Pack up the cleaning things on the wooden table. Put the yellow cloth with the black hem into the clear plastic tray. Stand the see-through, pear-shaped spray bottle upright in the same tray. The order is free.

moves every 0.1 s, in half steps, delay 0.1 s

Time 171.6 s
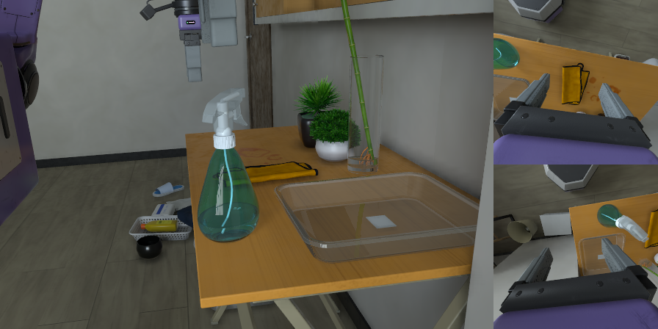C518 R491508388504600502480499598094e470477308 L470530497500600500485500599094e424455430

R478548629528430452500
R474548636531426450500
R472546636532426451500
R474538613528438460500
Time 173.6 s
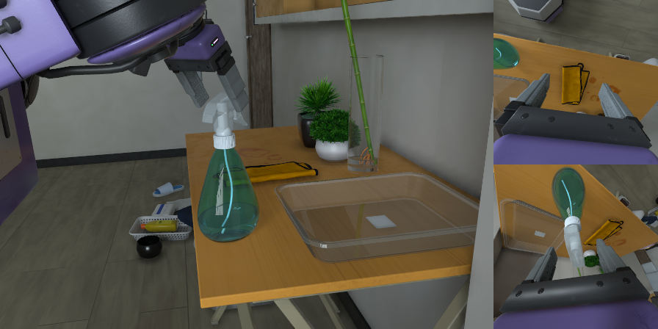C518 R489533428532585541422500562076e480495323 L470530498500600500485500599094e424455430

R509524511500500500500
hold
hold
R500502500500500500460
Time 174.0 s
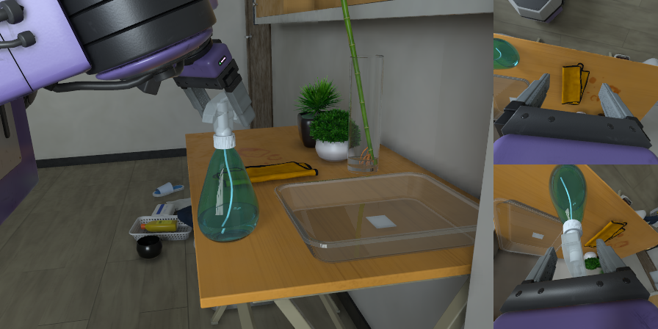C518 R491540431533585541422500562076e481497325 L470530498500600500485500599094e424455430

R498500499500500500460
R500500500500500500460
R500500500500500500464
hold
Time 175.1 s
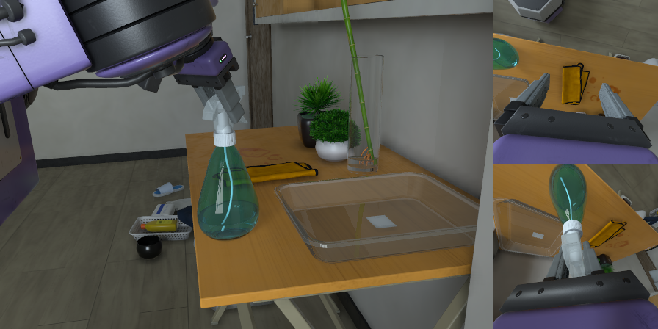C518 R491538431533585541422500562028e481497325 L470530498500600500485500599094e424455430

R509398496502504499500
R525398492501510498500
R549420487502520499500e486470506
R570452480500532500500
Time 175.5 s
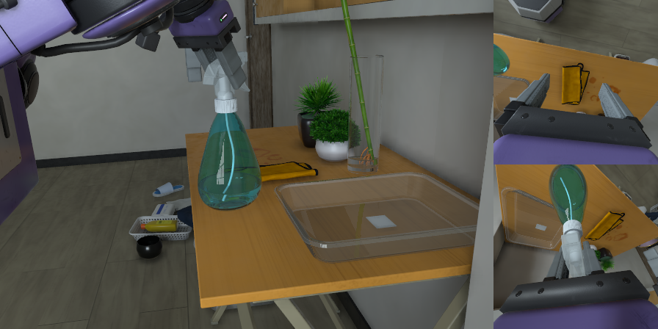C518 R493525431534585540423500564028e478490325 L470530498500600500485500599094e424455430

R586480474502540501500
R595494471500546500500
R598500469501546498500
R598502469501546498500
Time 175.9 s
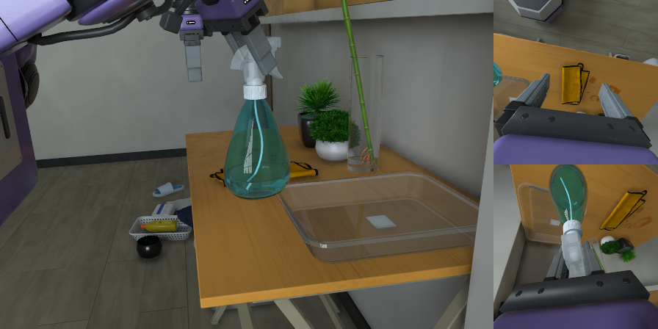C518 R507520426542585532440500580028e477488326 L470530497500600500485500599094e424455430

R597502471501546498500
R600502470500546500500
R600502470500548500500
R598502469500546500500
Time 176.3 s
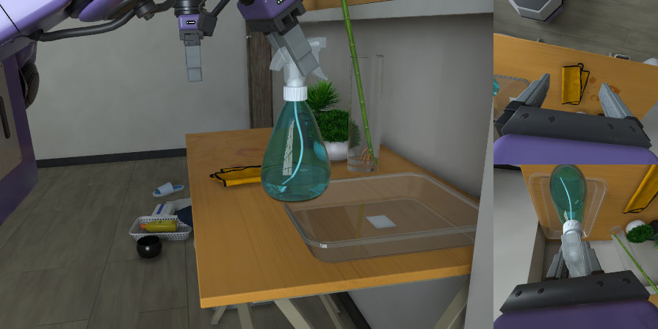C518 R523520421548585520462500593028e476487329 L470530497500600500485500599094e424455430

R591502472501544498500
R580502473501538498500
R562502480501530498500
R542500485501520498500
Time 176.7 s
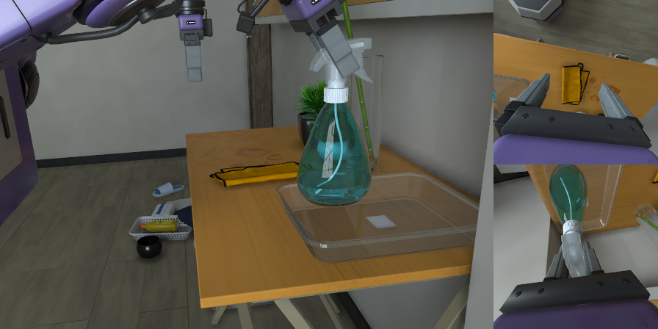C518 R538521417552585508485500599028e475488336 L470530498500600500485500599094e424455430

R521498491500512500500
R509498496
hold
hold
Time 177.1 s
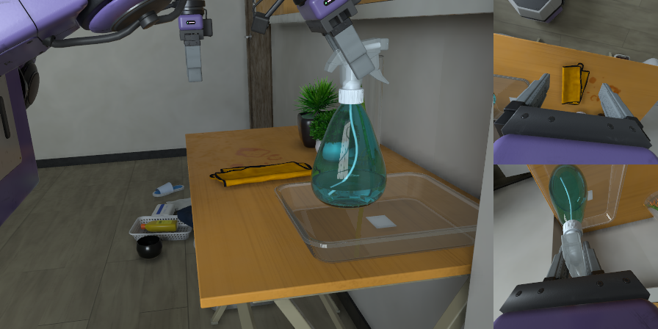C518 R542521415552585504492500600028e474489340 L470530498500600500485500599094e424455430

hold
hold
R498510499
R498526499
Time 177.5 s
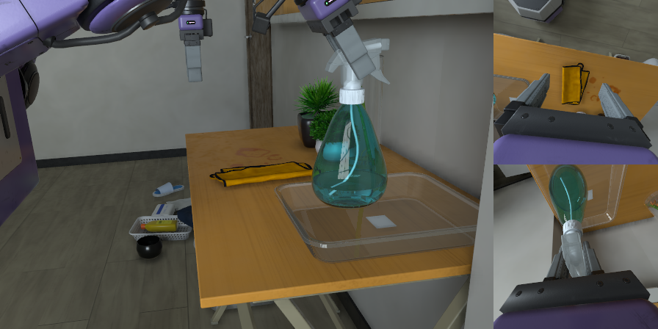C518 R542521415552585504492500600028e474489340 L470530498500600500485500599094e424455430

R498554499
R499574498
R498576499
R498566499
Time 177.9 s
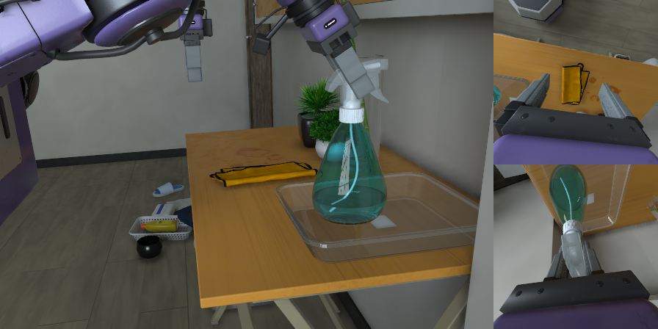C518 R542528415553585504492500600028e476492338 L470530498500600500485500599094e424455430

R498550499
R498536499
hold
R498508499
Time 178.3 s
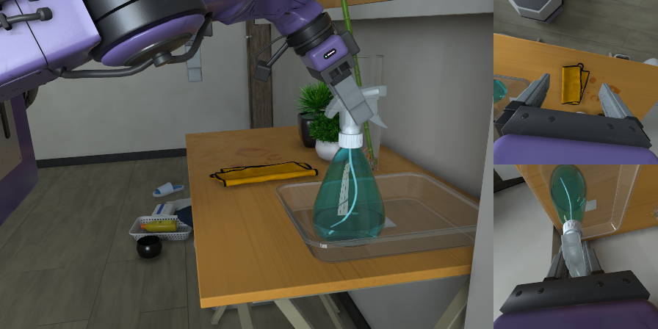C518 R542539415553585504492500600028e478496337 L470530498500600500485500599094e424455430

hold
hold
hold
R500502500500500500540
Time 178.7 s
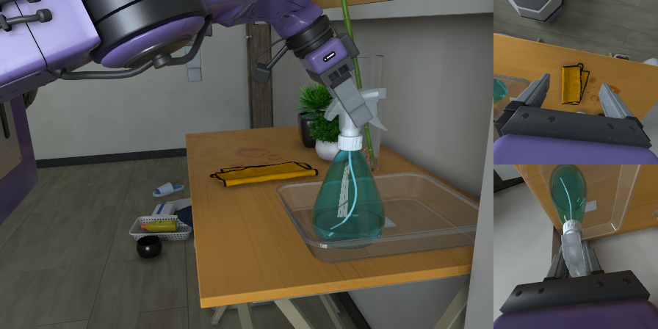C518 R542539415553585504492500600028e478496337 L470530498500600500485500599094e424455430

R500502500500500500540
R500502500500500500524
hold
R498498499500500500504
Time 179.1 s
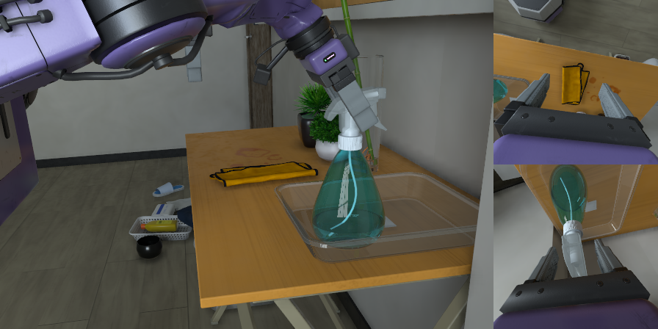C518 R542539415553585504492500600070e478496337 L470530497500600500485500599094e424455430

R492490498e501500496
R486478498500500500509
R472454496
R458430494500500500511
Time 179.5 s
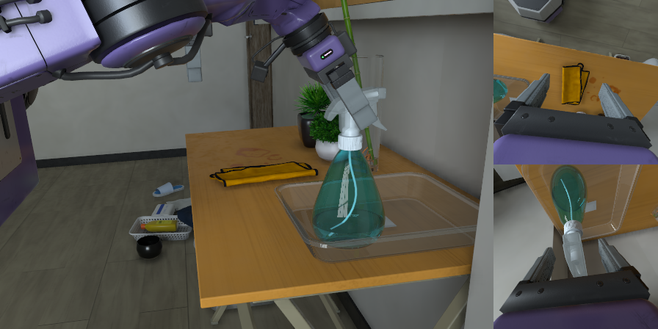C518 R541538415553585504492500600083e478496336 L470530497500600500485500599094e424455430

R439412487
R427406478
R415422453
R412442430
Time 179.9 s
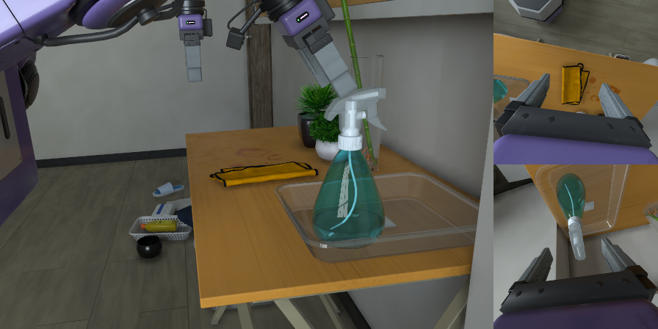C518 R531524413553585505492500600094e476488333 L470530498500600500485500599094e424455430

R413462417
R421474418
R437482435e491484429
R455488454
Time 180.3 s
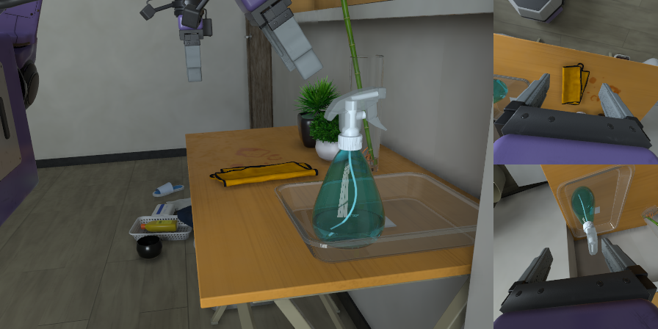C518 R519518403553584505492499600094e473481318 L470530497500600500485500599094e424455430

R474494474
hold
hold
hold
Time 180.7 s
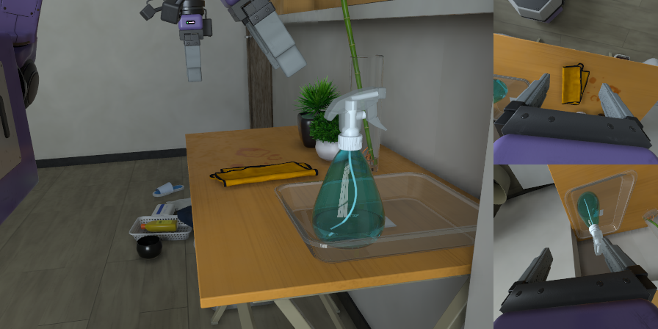C518 R513516397553585505492500600094e472480312 L470530497500600500485500599094e424455430

hold
L508508502
L518518503
L538538506500498500500
L556556509
L573574514500496500500
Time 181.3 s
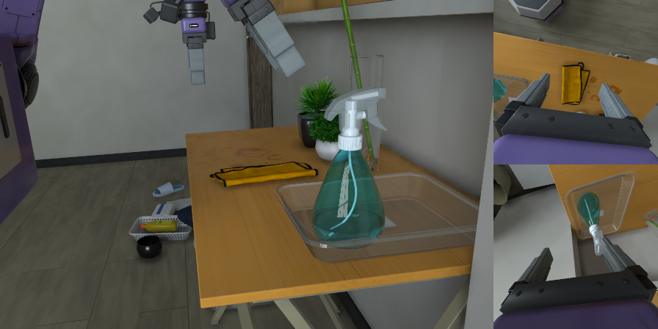C518 R513516397553585504492500600094e472480312 L472532498500600500485500599094e426456431

L584586517500496500500
L591594517501496498500e577552543
L593596518501496498500
L593598516501496498500
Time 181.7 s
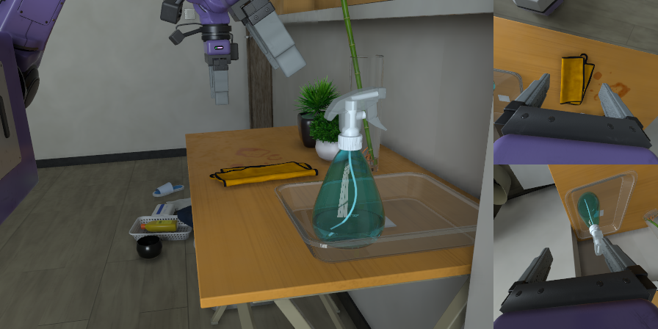C518 R513516397553585504492500600094e472480312 L485545500499600500483500599094e436461438

L595596518501494498500
L589590517
L579582516501496498500
L561562511
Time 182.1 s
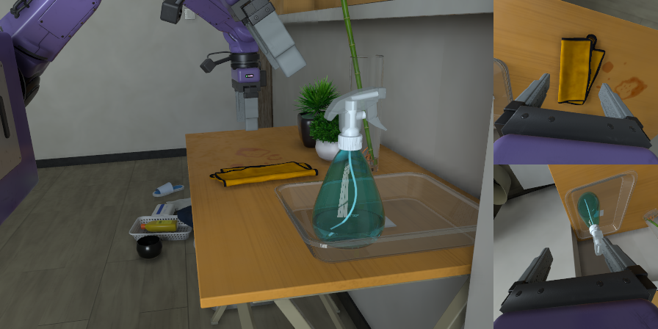C518 R513516397553585504492500600094e472480312 L500560503499600499480500598094e448472446

L543544508
L524524505
hold
hold
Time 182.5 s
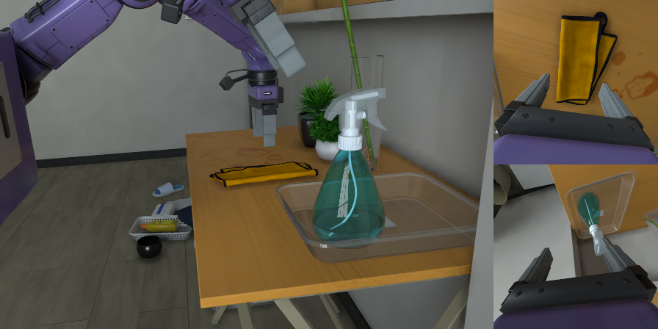C518 R513516397553585504492500600094e472480312 L508569504500600500479500598094e453480450

hold
hold
L500508500
L500520500
L500546500e515524498
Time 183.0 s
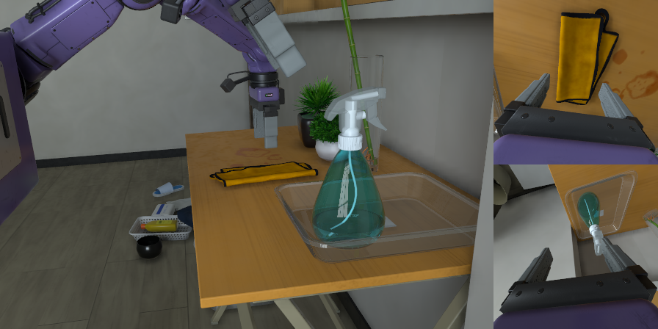C518 R513516397553585504492500600094e472480312 L508570504500600500479500598094e454480450

L500566500
L500576500
L500574500500502500500
L500564500
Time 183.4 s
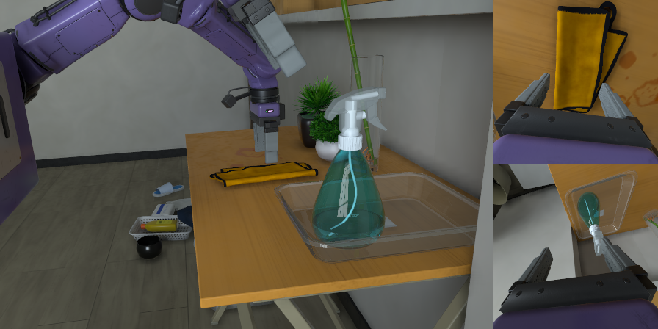C518 R513516397553585504492500600094e472480312 L508578504500600500479500598094e456485451

L500552500
L500540500
L500532500502500501485
L500520500
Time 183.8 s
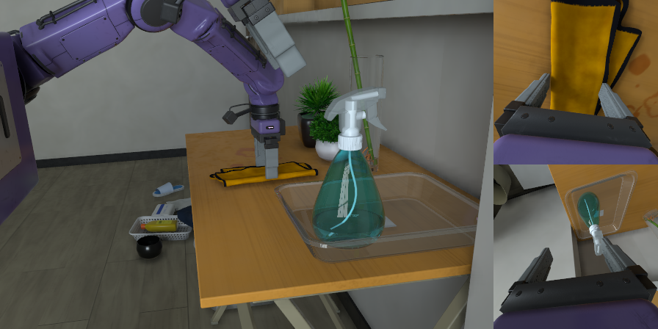C518 R513516397553585504492500600094e472480312 L508588504500600500480500598094e459490453

L501510498500498500490
L499506498500498500490
L501506498498498499490
L501506498498498499490
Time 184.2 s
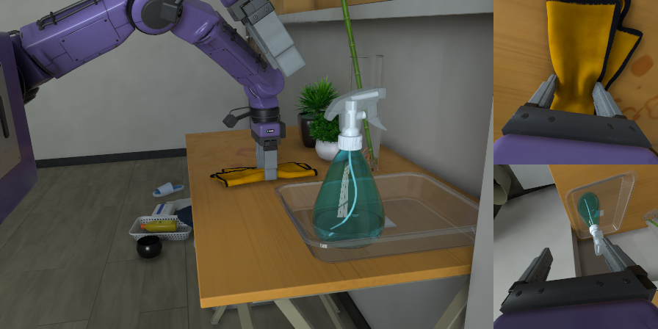C518 R513516397553585504492500600094e472480312 L508590505500600501479499598066e459491453

L501506498498498499490
L499506498498498499490
L499506498498498499490
L499506498498498501490
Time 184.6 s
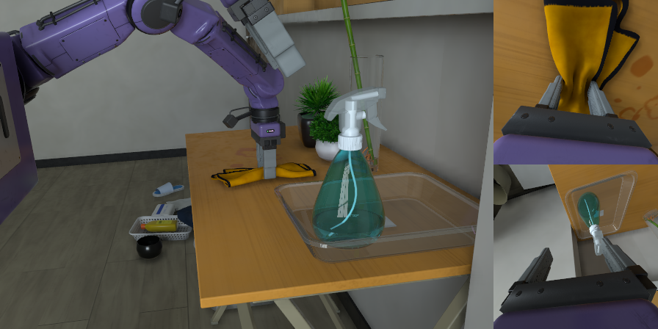C518 R513516397553585504492500600094e472480312 L508590505500600501479499598050e459491452

L501506498498498501490
L500506500498498501490
L500506500498500499490
L500506500498500499490
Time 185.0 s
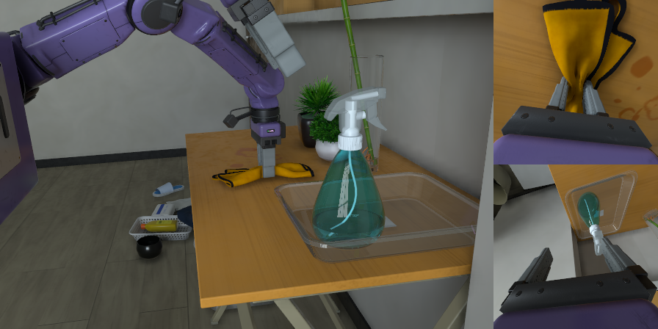C518 R513516397553585504492500600094e472480312 L508590505500600501478499597028e459491452

L499506498498500499490
L499506498498500499490
L499506498500500500491
L501506498499500502492
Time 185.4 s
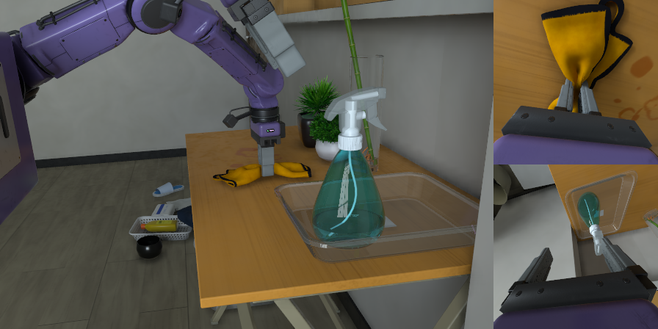C518 R513516397553585504492500600094e472480312 L508589504501600500478500598015e459490453

L501506498499500502493
L500508500498500501494
L500508500498500499494
L500508500498500499494
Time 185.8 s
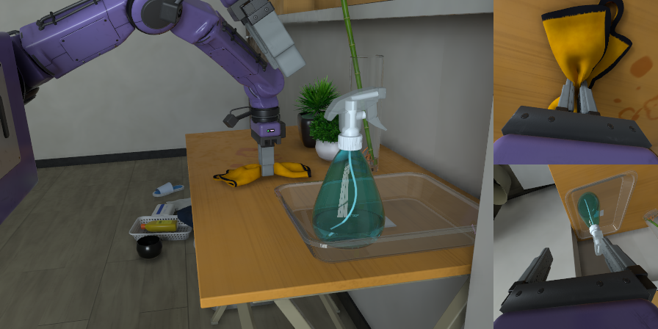C518 R513516397553585504492500600094e472480312 L508589504500600501478499597013e459491453

hold
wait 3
L501494498
L501476498
L501442498e487470486
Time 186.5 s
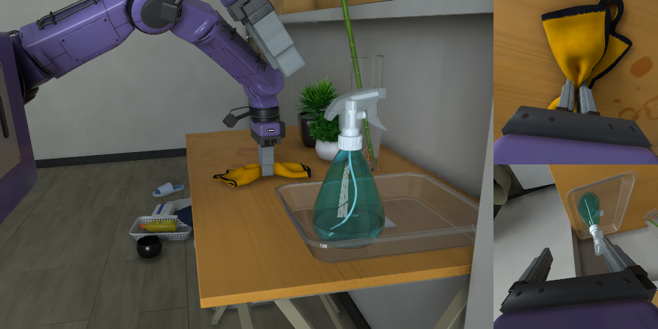C518 R513516397553585504492500600094e472480312 L508589505500600500478500597012e459490453

L498408499e480456482
L498376499
L501360496
L511356484
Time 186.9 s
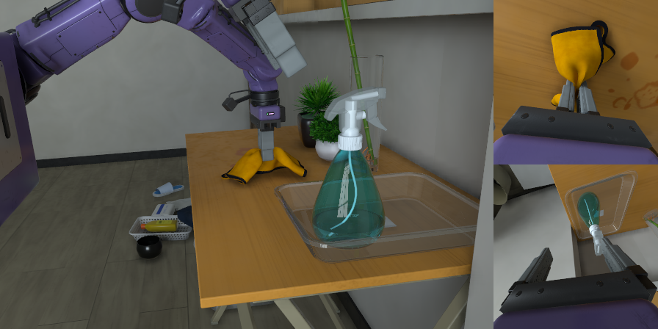C518 R513516397553585504492500600094e472480312 L508577504501600500478500597012e456484450

L523364469500500500500
L546390440498502493500e478466469
L568420413494504486500e487478463
L584456393493506481500e497492460
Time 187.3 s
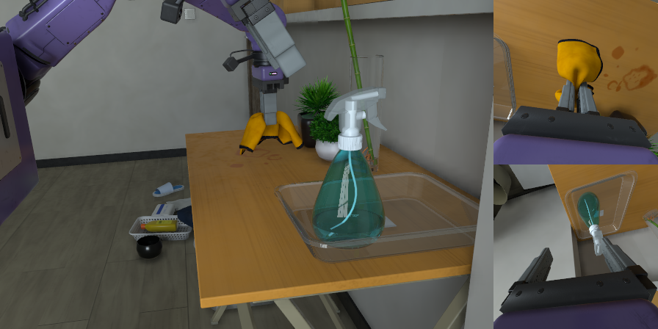C518 R513516397553585504492500600094e472480312 L512556500502600500478500597012e451476447

L593480383491504481500e505502460
L596496380491504481500e511512461
L597502378491504479500e512516464
L597504378491506479500e511518474
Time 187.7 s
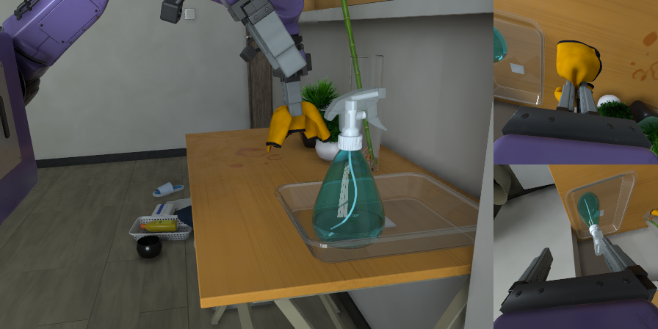C518 R513516397553585504492500600094e472480312 L526550482511599496480506598012e451475440

L597504378491506479500e514520481
L597504378491506479500e515522490
L596504380491506479500e519528493
L591502384491504479500
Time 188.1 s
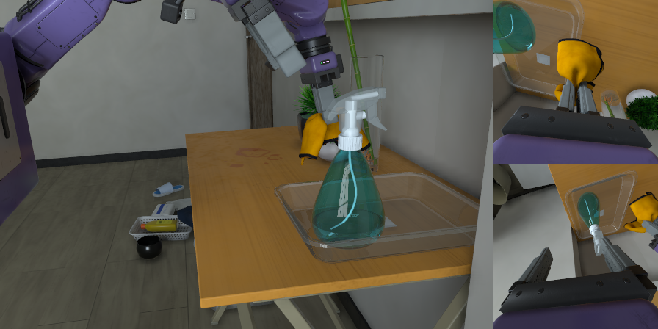C518 R513516397553585504492500600094e472480312 L541551462522597492484512598011e453479436

L584500393493504481500
L567500415494504486500
L548502439494502490500
L528502466496502493500
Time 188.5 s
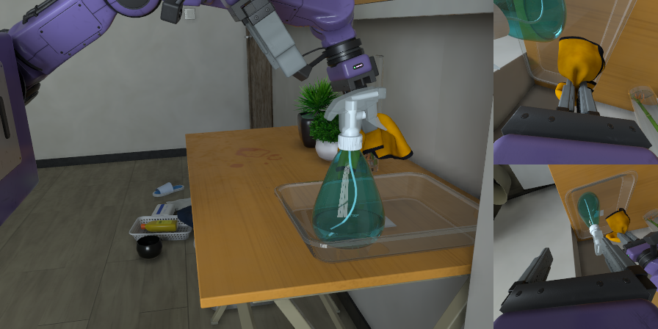C518 R513516397553585504492500600094e472480312 L554551445531594487488517598011e457485434

L513500485
hold
hold
hold
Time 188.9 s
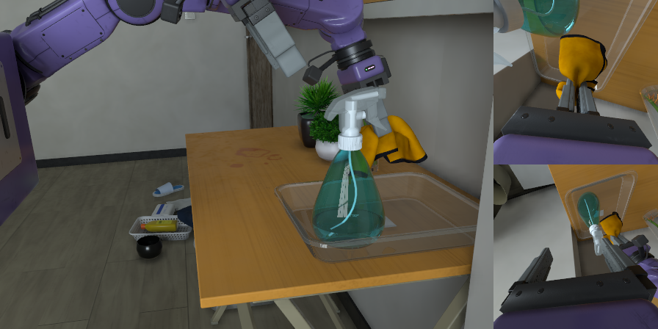C518 R513516397553585504492500600094e472480312 L558551440533593486489519598011e458487434

hold
hold
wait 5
L500502500
L500510500
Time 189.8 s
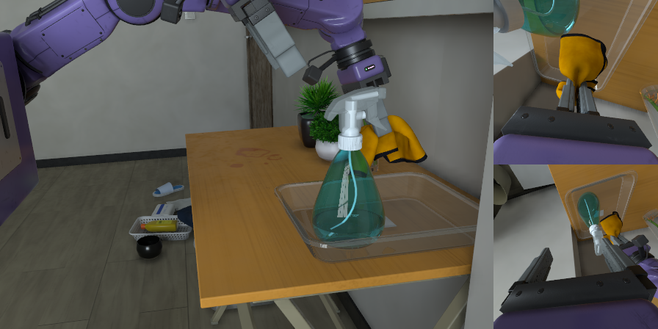C518 R513516397553585504492500600094e472480312 L558551440533593486489519598011e458487434

L502522501
L505546504e509516513
L507570504
L510592507
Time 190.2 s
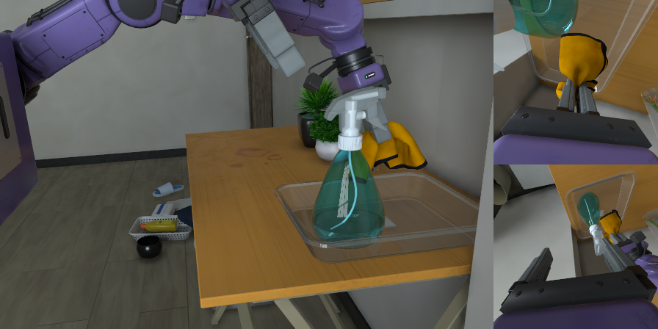C518 R513516397553585504492500600094e472480312 L558556441533593486489519598011e458488434

L510604507
L509602505
L505592504
L502580501
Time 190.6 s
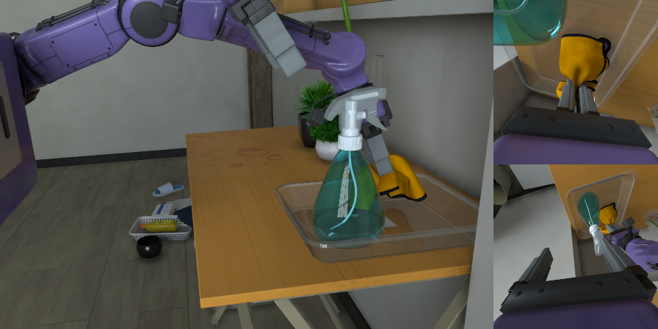C518 R513516397553585504492500600094e472480312 L560570442533593486489519598011e462495436

L500572500
L500560500
L502546501
L500528500
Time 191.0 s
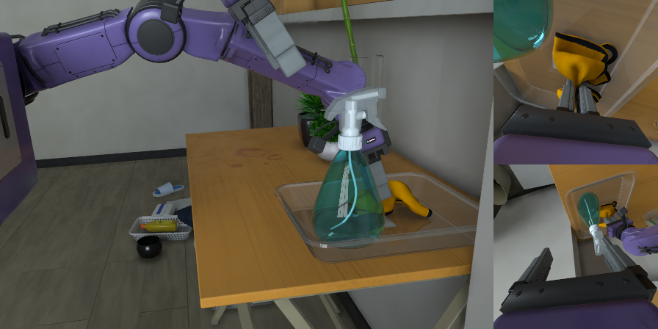C518 R513516397553585504492500600094e472480312 L560583442533593486489519598011e464502437

hold
hold
hold
hold
hold
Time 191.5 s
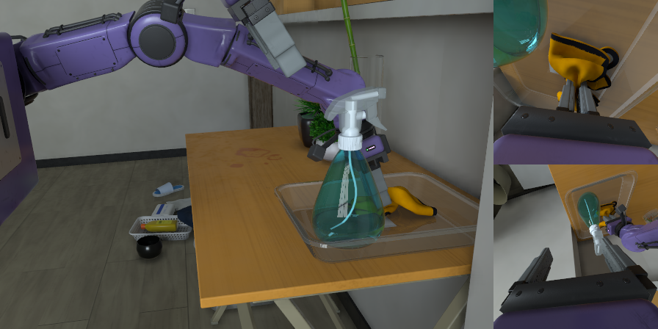C518 R513516397553585504492500600094e472480312 L560586442533593486489519598011e464504438

hold
L500498500500500500540
L500500500500500500540
L500500500500500500540
L500500500500500500540
L500500500500502500540
L500500500498502499540
L500500500498500499522
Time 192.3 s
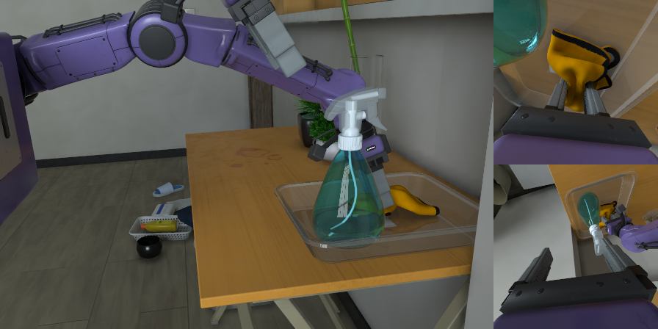C518 R513516397553585504492500600094e472480312 L560586442533593486489518598048e464504437

hold
L500496500500500500500
L500484500
L500464500500500500505
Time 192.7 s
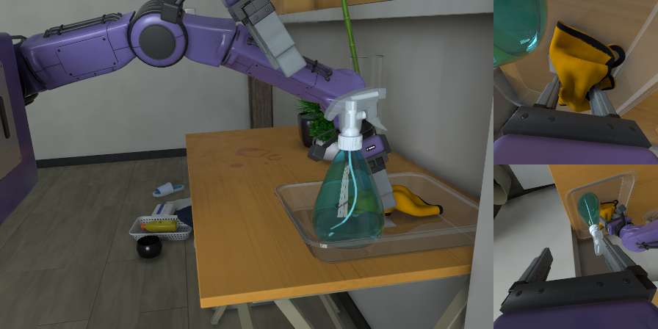C518 R513516397553585504492500600094e472480312 L560586442533593486489519597055e464504438

L500432500500500500500
L498404501500500500506
L493380504
L479372515500500500509e471424494
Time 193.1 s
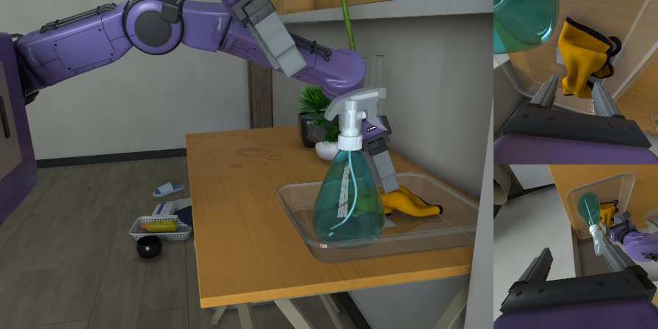C518 R513516397553585504492500600094e472480312 L560575442534593486489519598066e463499437

L458376532
L436390549500500500509
L416408564
L405424573499500502508
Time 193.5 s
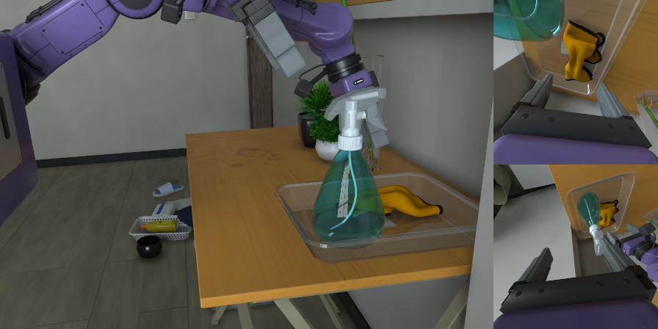C518 R513516397553585504492500600094e472480312 L554555447534593486489519598084e457485437

L402436574
L411448566
L430462551
L453474535
